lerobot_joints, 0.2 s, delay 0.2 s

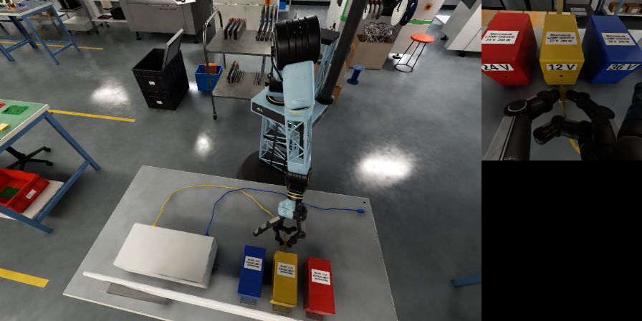R joints -27 46 15 125 25 -43 72, 638 412 863, 69 31 -66, 41 -91 0, 9, tips 0 -15 175, 30 126 156, 0 18 178, -30 -25 119. Torso joints 531. Base. Camera 946 438 1712, -48 -40 -78, -62 78 -2
{"j1.pos": -27.3, "j2.pos": 46.4, "j3.pos": 14.7, "j4.pos": 124.8, "j5.pos": 25.4, "j6.pos": -43.1, "j7.pos": 71.6, "grip.pos": 6, "thumb_x.pos": 0.0, "thumb_y.pos": -14.8, "thumb_z.pos": 174.5, "index_x.pos": 30.3, "index_y.pos": 125.9, "index_z.pos": 155.7, "middle_x.pos": 0.0, "middle_y.pos": 17.5, "middle_z.pos": 178.4, "ring_x.pos": -30.3, "ring_y.pos": -25.0, "ring_z.pos": 118.6, "t1.pos": 530.7, "forward.pos": 0.0, "left.pos": 0.0, "turn_left.pos": 0.0}

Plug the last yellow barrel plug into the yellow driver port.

{"j1.pos": -29.6, "j2.pos": 46.9, "j3.pos": 13.7, "j4.pos": 121.8, "j5.pos": 31.5, "j6.pos": -41.9, "j7.pos": 70.2, "grip.pos": 0, "thumb_x.pos": 0.0, "thumb_y.pos": -9.2, "thumb_z.pos": 172.3, "index_x.pos": 30.3, "index_y.pos": 126.1, "index_z.pos": 155.6, "middle_x.pos": 0.0, "middle_y.pos": 8.4, "middle_z.pos": 175.2, "ring_x.pos": -30.3, "ring_y.pos": -25.0, "ring_z.pos": 118.6, "t1.pos": 530.7, "forward.pos": 0.0, "left.pos": 0.0, "turn_left.pos": 0.0}
